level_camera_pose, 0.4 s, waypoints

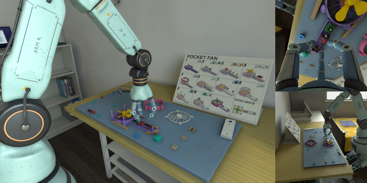R -3 368 639, 0 100 0, 68 0 73, 36, tips 0 -24 147, 22 15 148, -23 14 147. Base. Camera 441, -2 37 93, 100 6 0
R499592410500600500568500573036t500500500i500500500m500500500 B500500500

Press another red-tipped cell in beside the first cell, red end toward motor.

R465589432500600500563500578034i499498499m500498499
